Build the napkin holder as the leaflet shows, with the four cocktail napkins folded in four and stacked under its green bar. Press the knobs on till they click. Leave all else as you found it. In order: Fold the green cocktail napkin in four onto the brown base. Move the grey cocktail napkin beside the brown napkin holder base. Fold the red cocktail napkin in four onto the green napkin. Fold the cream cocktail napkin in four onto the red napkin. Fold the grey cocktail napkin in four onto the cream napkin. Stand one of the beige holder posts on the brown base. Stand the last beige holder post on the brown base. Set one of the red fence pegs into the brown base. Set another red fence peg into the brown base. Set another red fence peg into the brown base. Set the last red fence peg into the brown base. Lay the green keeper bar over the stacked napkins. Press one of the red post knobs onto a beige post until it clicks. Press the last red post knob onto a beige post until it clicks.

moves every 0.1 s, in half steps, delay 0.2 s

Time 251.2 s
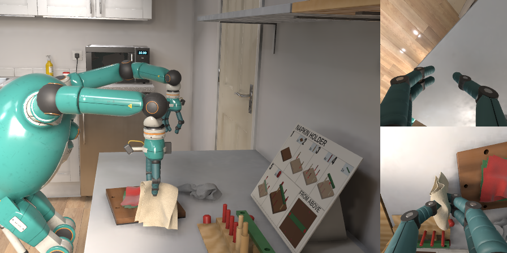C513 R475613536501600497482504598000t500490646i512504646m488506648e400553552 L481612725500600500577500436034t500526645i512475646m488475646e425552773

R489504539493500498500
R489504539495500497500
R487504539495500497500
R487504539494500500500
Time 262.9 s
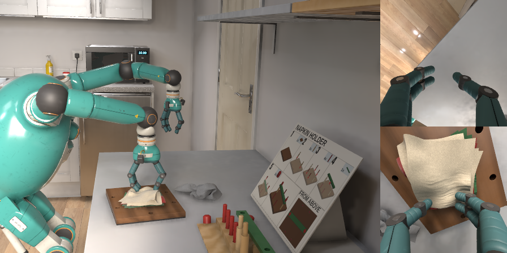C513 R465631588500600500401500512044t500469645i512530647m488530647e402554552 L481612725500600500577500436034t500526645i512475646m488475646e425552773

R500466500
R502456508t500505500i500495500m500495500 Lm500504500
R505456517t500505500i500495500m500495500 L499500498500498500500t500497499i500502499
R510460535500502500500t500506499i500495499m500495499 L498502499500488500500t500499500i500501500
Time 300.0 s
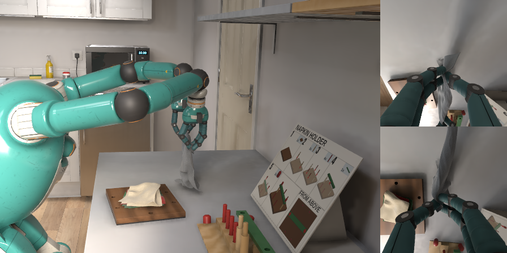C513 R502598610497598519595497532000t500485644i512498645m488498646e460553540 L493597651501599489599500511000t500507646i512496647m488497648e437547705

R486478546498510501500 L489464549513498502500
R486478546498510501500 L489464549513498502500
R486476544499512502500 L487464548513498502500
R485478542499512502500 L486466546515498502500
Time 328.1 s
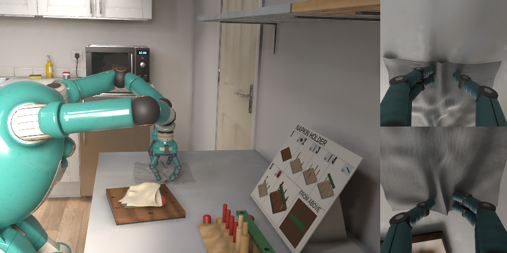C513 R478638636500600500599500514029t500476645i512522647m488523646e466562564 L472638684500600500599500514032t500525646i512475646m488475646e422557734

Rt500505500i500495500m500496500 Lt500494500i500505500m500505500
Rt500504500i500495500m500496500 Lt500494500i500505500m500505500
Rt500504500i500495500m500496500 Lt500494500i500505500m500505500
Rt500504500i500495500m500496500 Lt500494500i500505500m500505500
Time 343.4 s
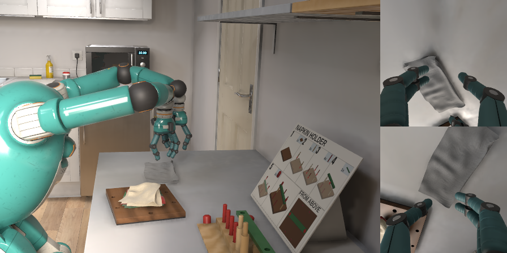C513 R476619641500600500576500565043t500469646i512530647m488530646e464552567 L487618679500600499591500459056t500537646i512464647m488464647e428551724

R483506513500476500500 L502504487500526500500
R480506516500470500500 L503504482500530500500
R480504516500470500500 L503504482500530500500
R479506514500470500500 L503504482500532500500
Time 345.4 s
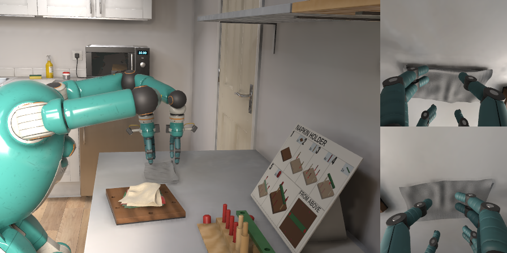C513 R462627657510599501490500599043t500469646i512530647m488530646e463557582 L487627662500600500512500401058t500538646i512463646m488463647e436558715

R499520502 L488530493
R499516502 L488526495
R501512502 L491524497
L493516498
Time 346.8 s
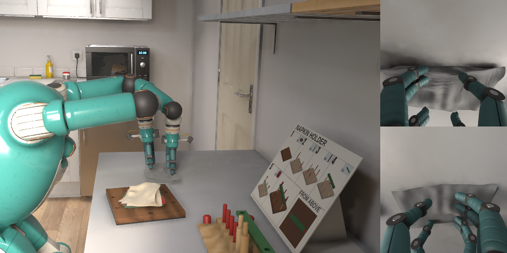C513 R462632658511599501489500599043t500469646i512530647m488530646e463561584 L484637660500600500511500401058t500538646i512463646m488463647e437562714

L500504500
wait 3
Lt500500499
Lt500499499i500501500m500501500
Lt500495500i500505500m500505500
hold
Lt500495500i500505500m500505500
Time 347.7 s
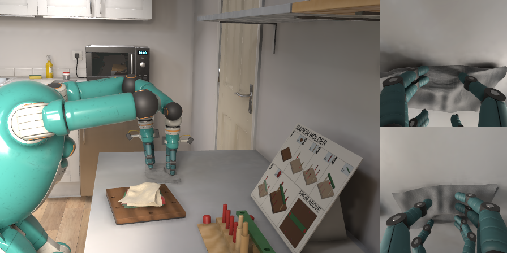C513 R462632658511599501489500599043t500469646i512530647m488530646e463561584 L484638660500600500511500401057t500538645i512463646m488463646e437563714

Lt500495500i500505500m500505500
Lt500495500i500505500m500505500
Lt500495500i500505500m500505500
Lt500495500i500505500m500505500
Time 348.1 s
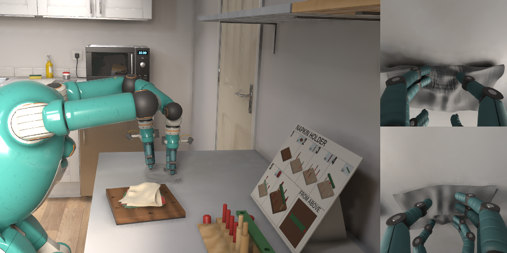C513 R462632658511599501489500599043t500469646i512530647m488530646e463561584 L484638660500600500511500401047t500533645i512469647m488468646e437563714

Lt500495500i500505500m500505500
Lt500495500i500505500m500505500
Lt500495500i500505500m500505500
Lt500496500i500505500m500505500
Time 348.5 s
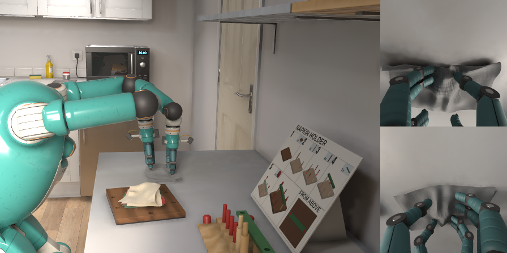C513 R462632658511599501489500599043t500469646i512530647m488530646e463561584 L484637660500600500511500401035t500527645i512475647m488474646e437563714

Lt500496500i500505500m500505500
Lt500496500i500505500m500505500
Lt500496500i500505500m500505500
Lt500496500i500505500m500505500
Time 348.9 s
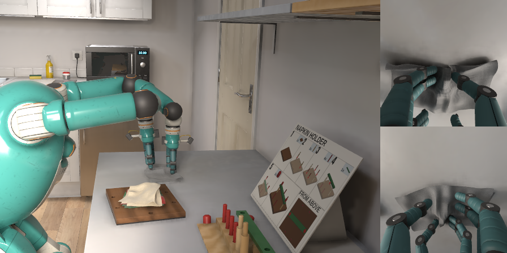C513 R462632658511599501489500599043t500469646i512530647m488530646e463561584 L484637660500600500511500401025t500522645i512481646m488479646e437563714

Lt500496500i500505500m500505500
Lt500496500i500505500m500505500
Lt500495500i500505500m500505500
Lt500495500i500506500m500505500
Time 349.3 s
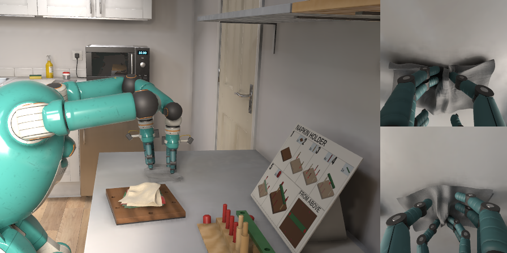C513 R462632658511599501489500599043t500469646i512530647m488530646e463561584 L484637660500600500511500401016t500518645i512486647m488484647e437563714

Lt500495500i500506500m500505500
Lt500495500i500507500m500505500
Lt500499500i500502499m500506500
Lm500507499
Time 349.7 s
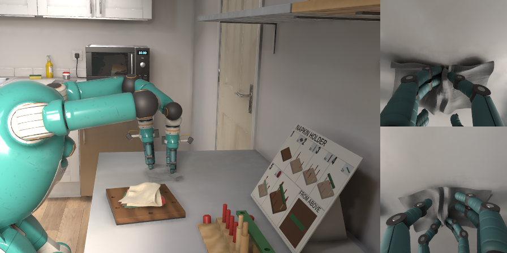C513 R462632658511599501489500599043t500469646i512530647m488530646e463561584 L484637660500600500511500401009t500515646i512489648m488489647e437562714

Lt500499499m500508499
L498506501m500508499
Lm500507499
Lt500492497i500507497m500505497
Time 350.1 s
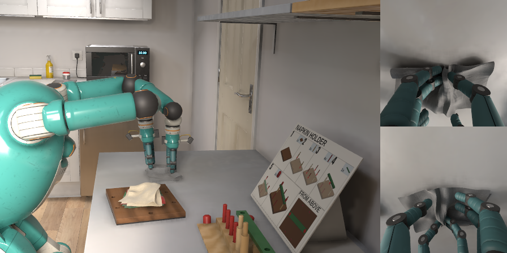C513 R462632658511599501489500599043t500469646i512530647m488530646e463561584 L484637660500600500511500401007t500516646i512488647m488495648e437562715

Lt500486495i500511496m500508495
Lt500483493i500514494m500511494
hold
hold
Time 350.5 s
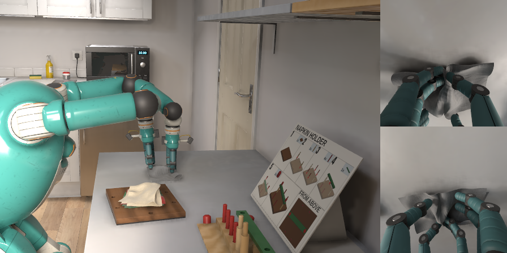C513 R462632658511599501489500599043t500469646i512530647m488530646e463561584 L483637660500600500511500401000t500512645i512493646m488496646e437563715

hold
hold
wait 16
R502502499t500498500i500502500m500502500 L500502500498500509500
R504502501 L502500499497500518500
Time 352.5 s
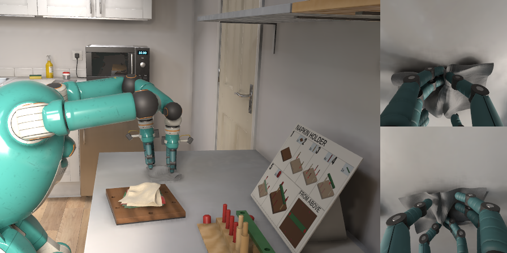C513 R462632658511599501489500599043t500469646i512530647m488530646e463561584 L483637660500600500511500401000t500512645i512494645m488496647e437563715

R506502500m500501500 L504498499498500521500
R506502500 L502498499497500520500
R510504499499500504500 L502498499498500515500
R516504499500500508500 L502496499499500511500
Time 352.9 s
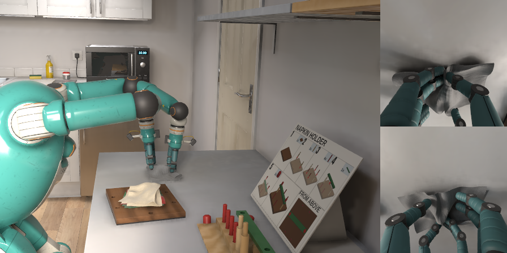C513 R463633658511599501489500599047t500468646i512531647m488531646e463561584 L484637660488599499511500401000t500512645i512494645m488496647e438564712

R519504501498500509500e500502500 L502496499500500508500
R517504501498500509500 L500498500500500508500
R517504501498500509500 L502496501498500507500
R517506501498500509500 L502496501498500507500
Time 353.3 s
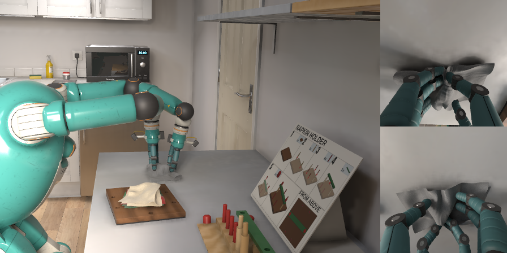C513 R466634658504600500489500599047t500467646i512532647m488531646e463562584 L484636660479598498511500401000t500511645i512494645m488496647e440566708

R515508500
R511510501
R510512499
R510512499
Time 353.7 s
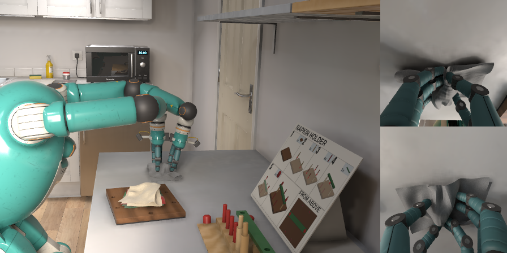C513 R469635658500600500489500599047t500467646i512532647m488531646e463565585 L484636660476597497511500401000t500511645i512494645m488496647e441567707

hold
R502502501
hold
hold
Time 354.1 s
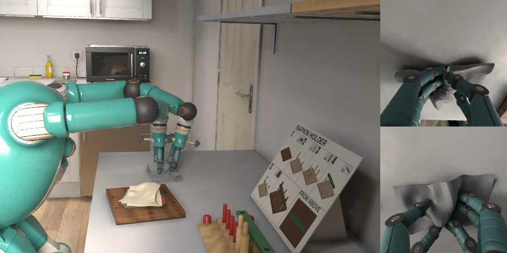C513 R471637658500600500489500599047t500467646i512532647m488531646e463566585 L484636660476597497511500401000t500511645i512494645m488496647e441567707

R500504500
R500506500
R500508500
R500508500
R500506500
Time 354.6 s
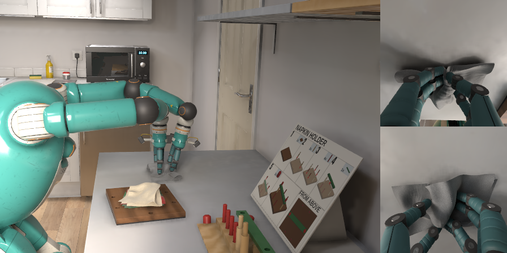C513 R471637658500600500489500599047t500467646i512532647m488531646e463566585 L484636660476597497511500401000t500511645i512494645m488496647e441567707

hold
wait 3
Rt500505500i500495500m500495500
hold
Rt500505500m500495500
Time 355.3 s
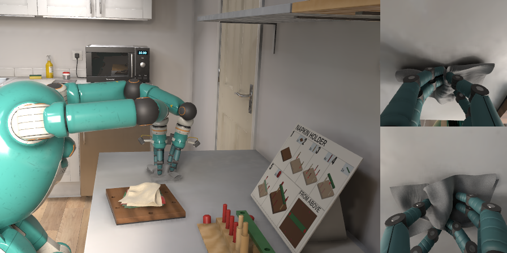C513 R471638658500600500489500599047t500467646i512531646m488531646e463567585 L484636660476597497511500401000t500511645i512494645m488496647e441567707

Rt500505500i500495500m500495500
Rt500505500m500495500
Rt500505500i500495500m500495500
Rt500505500i500496500m500495500
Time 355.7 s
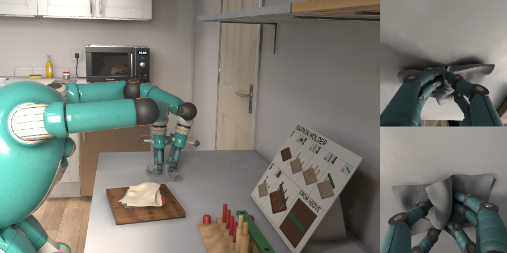C513 R471638659500600500489500599034t500474646i512526646m488525646e463567585 L484636660476597497511500401000t500511645i512494645m488496647e441567707

Rt500505500i500496500m500495500
Rt500505500i500496500m500495500
Rt500505500i500496500m500495500
Rt500505500i500496500m500495500
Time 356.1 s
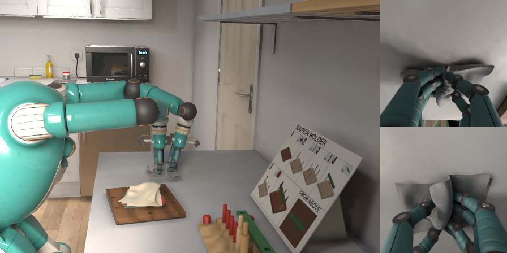C513 R471638658500600500489500599024t500479646i512522646m488521646e463567585 L484636660476597497511500401000t500511645i512494645m488496647e441567707

Rt500505500i500496500m500495500
Rt500505500i500496500m500495500
Rt500505500i500496500m500495500
Rt500506500i500496501m500495500
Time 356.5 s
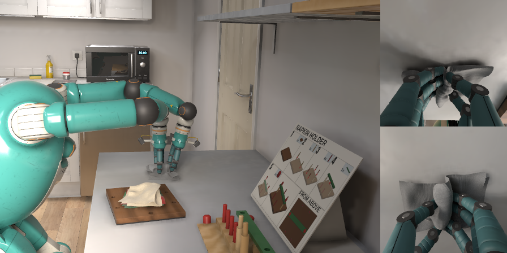C513 R471638658500600500489500599013t500486646i512516646m488515647e463567585 L484636660476597497511500401000t500511645i512494645m488496647e441567707

Rt500506500i500496501m500495500
Rt500506499i500495500m500495500
Rt500507500i500494500m500494500
Rt500507499i500494499m500494499
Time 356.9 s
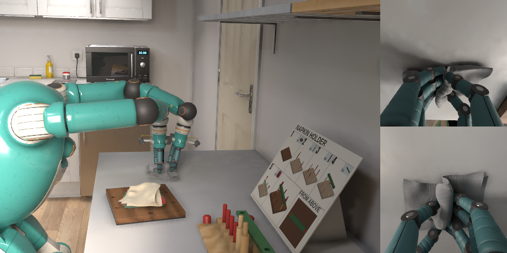C513 R471638658500600500489500599004t500491646i512513647m488511647e463567585 L484636660476597497511500401000t500511645i512494645m488496647e441567707

Rt500502499i500493499m500493499
Ri500492499m500497499
Rt500507497i500496498m500495498
Rt500515494i500492496m500491496
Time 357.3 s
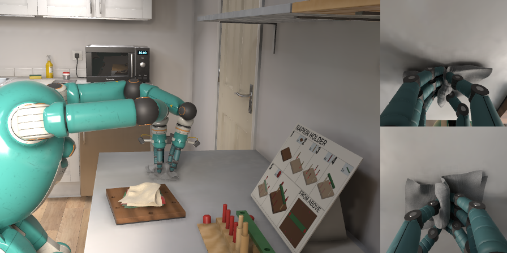C513 R471638659500600500489500599001t500492647i512510648m488509648e463567585 L484636660476597497511500401000t500511645i512494645m488496647e441567707

Rt500521490i500488493m500486493
Rt500522489i500485493m500484493
hold
hold
hold
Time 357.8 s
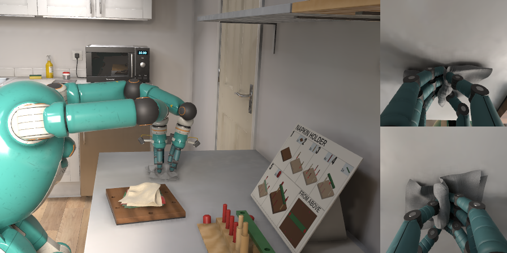C513 R471638658501600500489500599000t500493647i512510647m488509648e463567585 L484636660476597497511500401000t500511645i512494645m488496647e441567707

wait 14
Lt500489495i500507497m500509495
Lt500498498i500497499m500498498
Lt500510500i500486501m500485500
Lt500515501i500482501m500480500
Lt500514502i500484502
Lt500507501i500492501
hold
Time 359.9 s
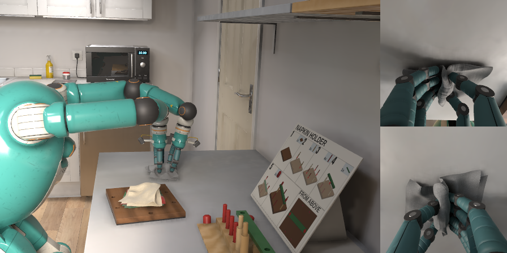C513 R471638658501600500489500599000t500493647i512510647m488509648e463567585 L484636660476597497511500401024t500522645i512480646m488481646e441567707

Li500499500
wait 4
L502500501
L504500501
L506498500
L509496502
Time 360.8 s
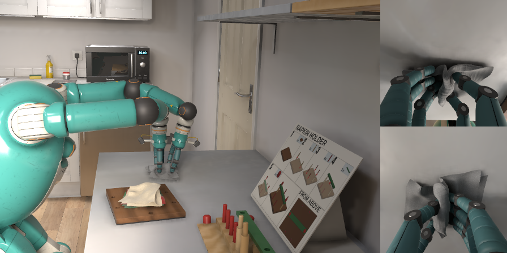C513 R471638658501600500489500599000t500493647i512510647m488509648e463567585 L484636660476597497511500401034t500526646i512475647m488475646e441567706

L511494503
L513492502
L511492501
L506496500
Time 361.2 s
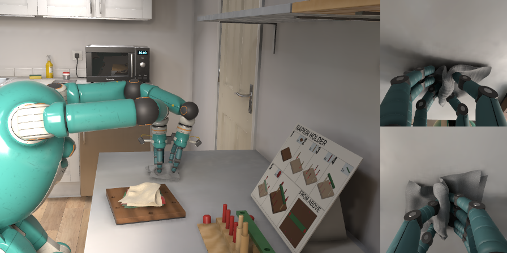C513 R471638658501600500489500599000t500493647i512510647m488509648e463567585 L486635660476597497511500401034t500526646i512475647m488475646e441567705

hold
hold
R500502500 L509490502
R500498500 L516480506
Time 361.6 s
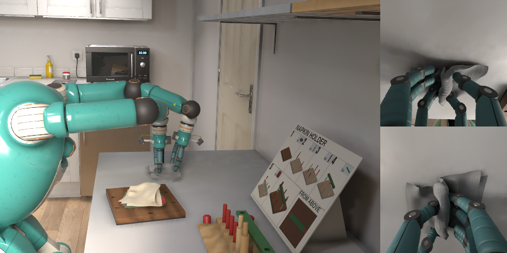C513 R471638658501600500489500599000t500493647i512510647m488509648e463567585 L487634660476597497511500401034t500526646i512475647m488475646e441567704

R500494500 L519476507
R500490500 L517476509
R500484500 L515474514503494495500
R500478500 L512474519503488491500
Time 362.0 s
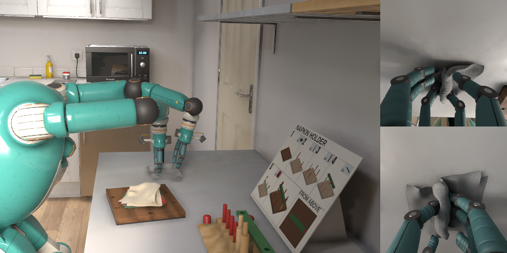C513 R471637658500600500489500599000t500494647i512510647m488509648e463566585 L490631661476597497511500401034t500526646i512475647m488475646e442566703

R500474500 L511474524503486489500
R500474500 L510474526502486487500
R500474500 L506474527502486487500
R500474500 L502474529503488489500
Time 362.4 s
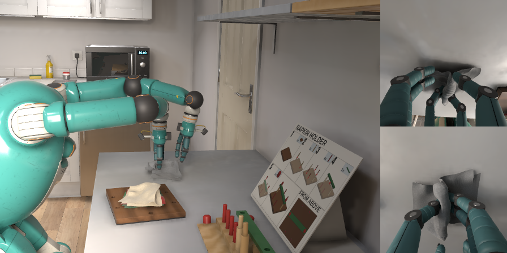C513 R471632658500600500489500599000t500494646i512510647m488509648e463564584 L493624666483598497519501402034t500526646i512475647m488475646e440561707

R500474500 L499478532503490491500
R500474500m500484492 L493480533502492493500
R501474502 L487480533502494493500
R501474502e496480501 L485480534502494493500
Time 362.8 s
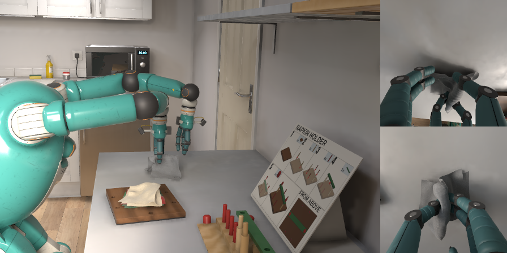C513 R471627658500600500489500599000t500494646i512510647m488509648e463561584 L494620671491600498527501404034t500526646i512475647m488475646e437558712

R500474500 L486482536502494493500
R500474500 L484482536500494494500
R499474498 L481484535500494494500
R499472498 L481484535503494495500e470480532
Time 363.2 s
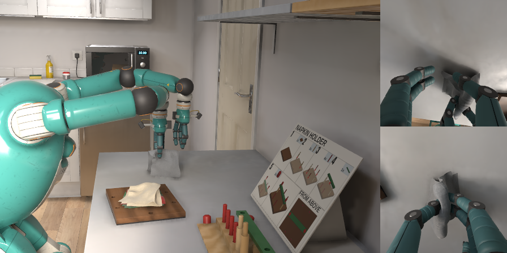C513 R471622658500600500489500599000t500494646i512510647m488509648e462558584 L491615679496600499531501405034t500526646i512475647m488475646e432554720

R499472496 L477484536501496498500
R499470496 L473486535500496500500
R499470496 L469488536500494500500
R499468496 L468488534500494500500
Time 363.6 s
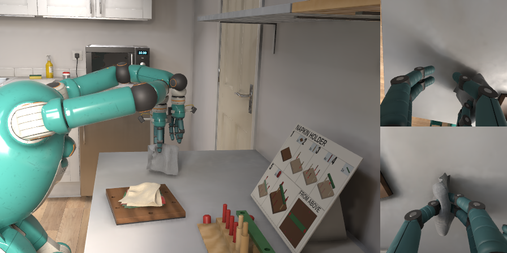C513 R471616658500600500489500599000t500494646i512510647m488509647e462555583 L487612687500600500535500406034t500526646i512475647m488475646e426551728

R498468494 L467488535500494500500
R498468494 L467488535501494502500
R498470492 L467488535501494502500
R498470494 L470490532500494500500
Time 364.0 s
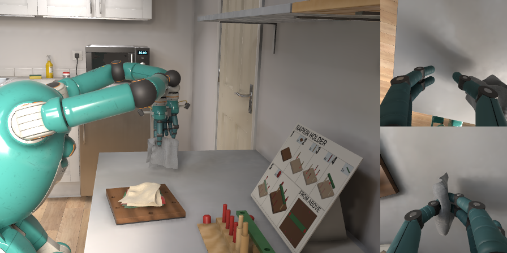C513 R470608657500600500489500599000t500494646i512510647m488509647e461551582 L479609695501600500540500408034t500526646i512475647m488475646e416549737

R499482496 L481494520
R500494500
hold
hold
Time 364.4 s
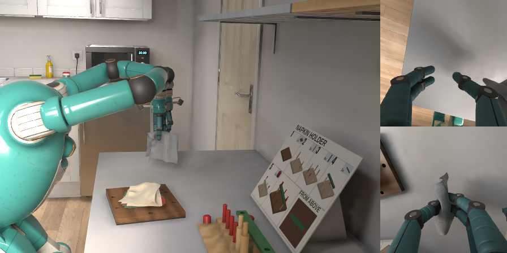C513 R470603656500600500489500599000t500494646i512510647m488509647e461549581 L474607701501600500543500410034t500526646i512475647m488475646e412549741

hold
hold
hold
R498486478500498500500e501488475 L486498508
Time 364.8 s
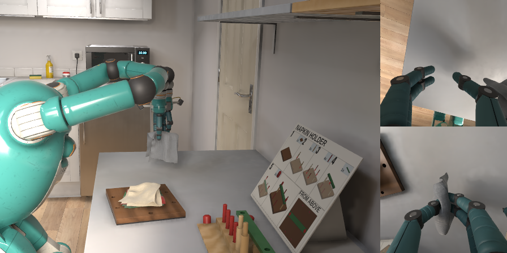C513 R470603656500600500489500599000t500494646i512510647m488509647e461549582 L474607701500600500543500409034t500526646i512475647m488475646e412549741

R497472455500494500500e501476456 L471496515
R496464445500494500500 L465494517
R497464447501494502500 L465496517
R498468444501494502500 L467498516
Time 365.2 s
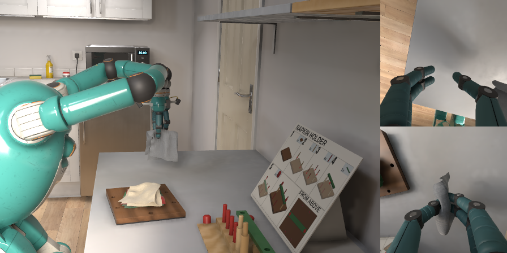C513 R470599650501600500487500599000t500494646i512510647m488509647e461547577 L470607703501600500543500409034t500526646i512475647m488475646e409548742

R499472440500494500500 L471498515499500502500
R499480434498494501500 L474498512
R499486427498494501500 L478498511
R501490420500494500500e490494424 L481500508
